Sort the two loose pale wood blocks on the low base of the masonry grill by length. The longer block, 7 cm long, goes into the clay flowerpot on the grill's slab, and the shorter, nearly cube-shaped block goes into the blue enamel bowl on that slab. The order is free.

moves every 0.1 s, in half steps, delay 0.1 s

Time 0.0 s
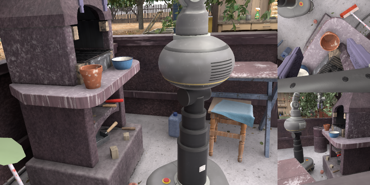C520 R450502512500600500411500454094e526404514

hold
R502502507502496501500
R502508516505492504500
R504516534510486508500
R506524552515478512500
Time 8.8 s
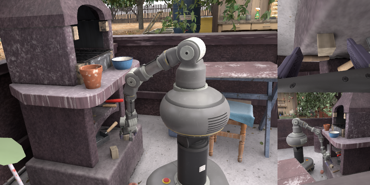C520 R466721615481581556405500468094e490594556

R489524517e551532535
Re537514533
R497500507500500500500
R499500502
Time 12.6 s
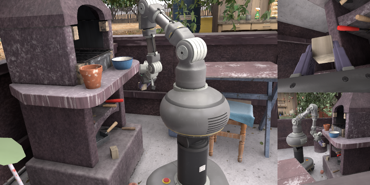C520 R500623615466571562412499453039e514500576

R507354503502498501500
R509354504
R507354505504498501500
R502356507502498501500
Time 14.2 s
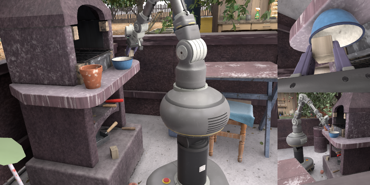C520 R480571627464577553417500444039e537468545

R485502505498498499500
R470508510497496497500
R450516517495494496500
R439528519493492495500
R438544521491492495500
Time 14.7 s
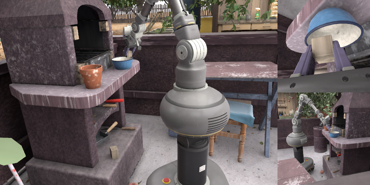C520 R476572629464578551418500442039e534469548

R447560520491494495500
R464570516495496496500
R478570513497498497500
R490556509
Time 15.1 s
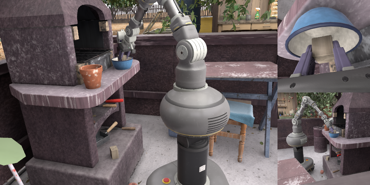C520 R467581632465582546420500439039e527476557

R495540507
R499522504
R499512502498500499514
R500506500
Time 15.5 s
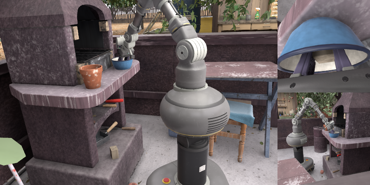C520 R466589634466582545421500439039e523481561

R500504500
hold
hold
hold
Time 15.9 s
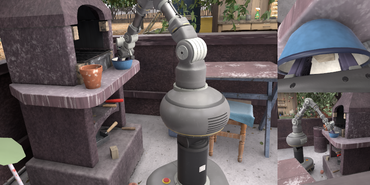C520 R466590634466583544421500439053e522481561

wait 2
R505486491
R513470482
R525446469
R533430459
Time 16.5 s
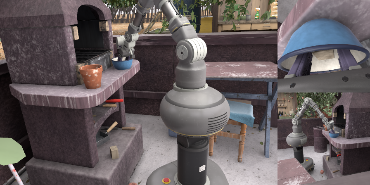C520 R466589633466583544421500439053e524480560

R539424453502500501500
R545428449502500501540
R556452444504502501540
R568482440507504505540
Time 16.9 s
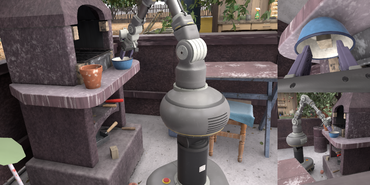C520 R473575624465582545421500439053e532471550

R578520436510504508540
R583554435512506509535
R576584437510504508500
R561604442509504505500
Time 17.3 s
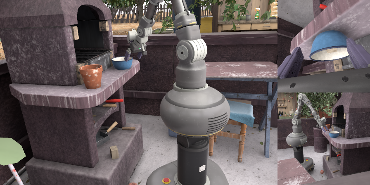C520 R486579614463578551419500441094e537466542

R542618447507500503500
R524626454504498501500
R508632458502494501500
R494634461502492501500
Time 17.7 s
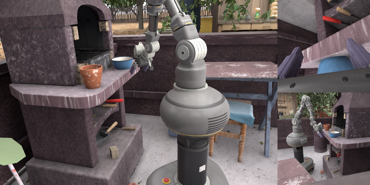C520 R493599605461575554419500441094e528472550

R482636463502488501500e398620587
R474634462502484501500e402632578
R468632462501480503500e412640567
R462630460501478503500
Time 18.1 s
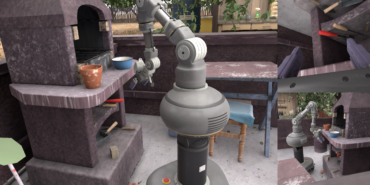C520 R490619600458574552423501436094e511492565

R457630460503474503500
R454628459503470503500
R454628459503466503500
R451626455500462504500
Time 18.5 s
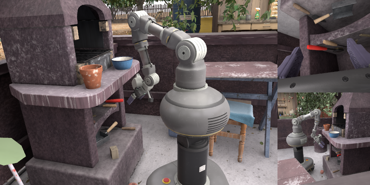C520 R482644592448572546435501424094e499516574

R453626456501460503500
R454624457499456502500
R458618458498452499500
R463612462498452499500e486604492
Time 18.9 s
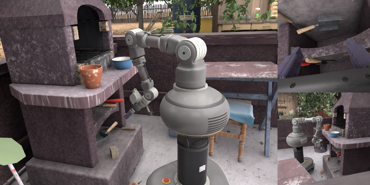C520 R474666585438571532454500411094e493540576

R469604464499450497500
R470600467498452495500
R475594469498452493500
R478590472498452493500
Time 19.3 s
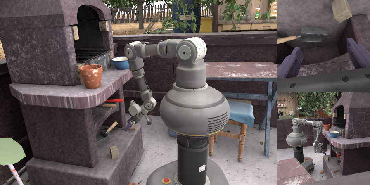C520 R469682580432572515478500402094e491557575

R481586471500452494500
R482584474500452494500e499574476
R486578475500454494500
R489570479502458494500
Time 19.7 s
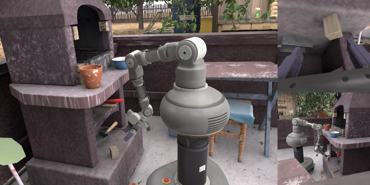C520 R465699574434575493510500400094e491570572

R492554482502468494500
R494540487501476496500
R497522492501486498500
hold
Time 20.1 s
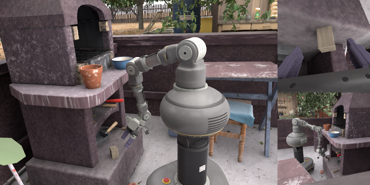C520 R463708572438576483527500404094e491580568

hold
hold
R489504496499500502500
R473510492499498504500
R453518484497496507500
